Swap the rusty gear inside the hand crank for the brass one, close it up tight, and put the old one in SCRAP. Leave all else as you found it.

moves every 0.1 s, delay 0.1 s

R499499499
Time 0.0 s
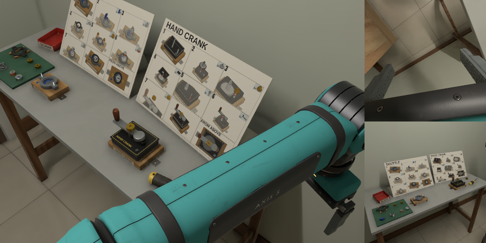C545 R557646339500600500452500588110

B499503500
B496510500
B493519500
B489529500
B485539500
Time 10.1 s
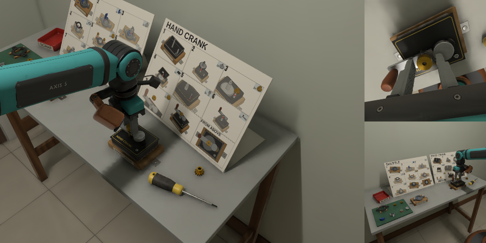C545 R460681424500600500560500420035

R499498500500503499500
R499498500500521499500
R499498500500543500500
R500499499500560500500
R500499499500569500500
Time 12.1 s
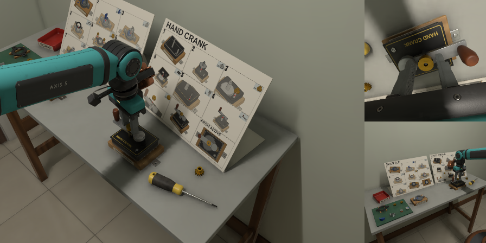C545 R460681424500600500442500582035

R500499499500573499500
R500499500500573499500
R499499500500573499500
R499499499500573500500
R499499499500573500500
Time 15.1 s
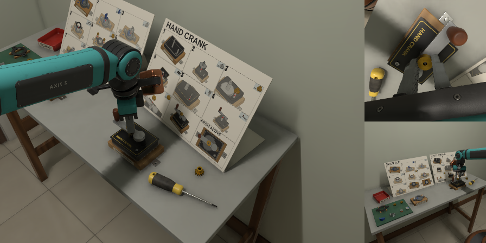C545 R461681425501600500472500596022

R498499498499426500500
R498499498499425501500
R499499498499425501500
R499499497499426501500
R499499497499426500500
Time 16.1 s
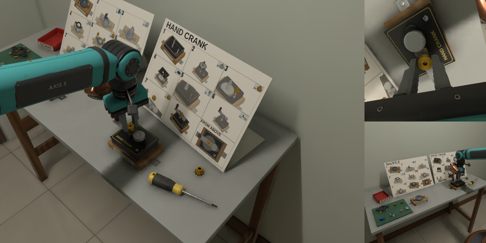C545 R460681425500600501422501437022

R499499498499426499500
R500499498499426499500
R500499498499426499500
R500499498499426499500
R500499498499429499500
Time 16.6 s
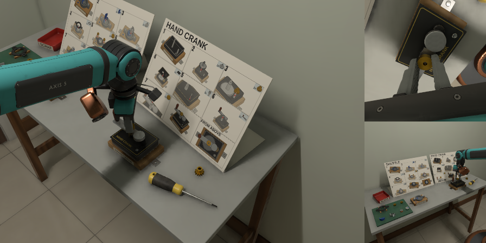C545 R460681424500600501509501400022

R500499498499448499500
R500499498499469499500
hold
hold
hold
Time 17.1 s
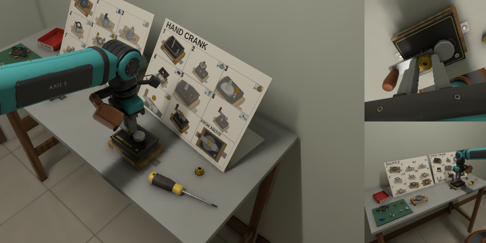C545 R460681424500600500560500420022

hold
R500499498500500500513
hold
hold
hold
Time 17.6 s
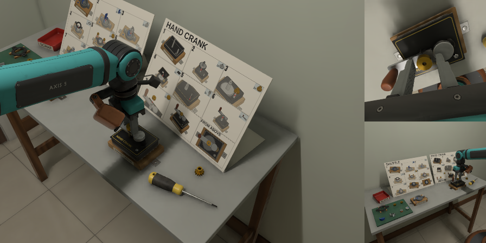C545 R460681424500600500561500421035

R499498500499504500500
R499498500500522500500
R499499500500543500500
R499499499500560499500
R499499499500569500500
R500499499500572500500
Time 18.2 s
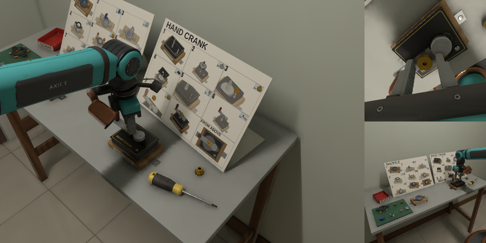C545 R460681424500600500531500405035

R500499499500573500500
R500499499500573500500
R499499499501573500500
R499498499501574499500
R499498499501574499500
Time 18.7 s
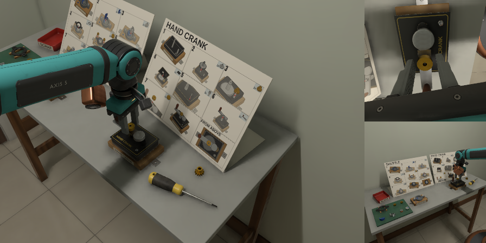C545 R460681424500600499439499421035

R499499499500574500500
R500499499501573500500
R500499499501573500500
R500499499501573499500
R499499499500573499500
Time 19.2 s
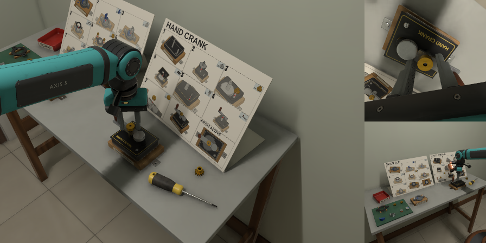C545 R460681424500600500400500507035

R499499499500573500500
R499499499500574500500
R499499499500574500500
R499499499500574499500
R499498499500573499500
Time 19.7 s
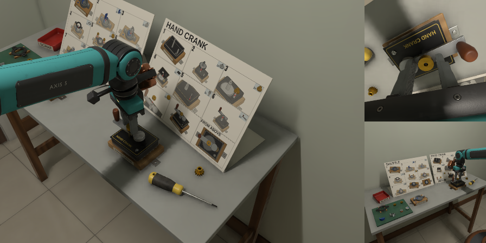C545 R460681424500600500450500587035

R500498499500573499500
R500498499500573499500
R500499500500573500500
R499499500500573500500
R499499499500574500500
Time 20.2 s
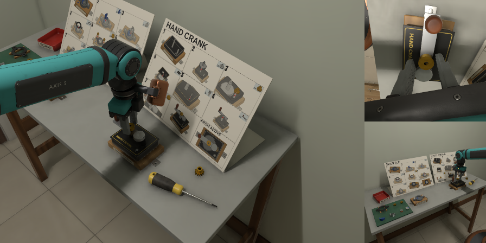C545 R460681424500600500544500590035

R499499499500574500500
R499499499500574499500
R500499499500570500500
R500499499500551500500
R500499499500530500500
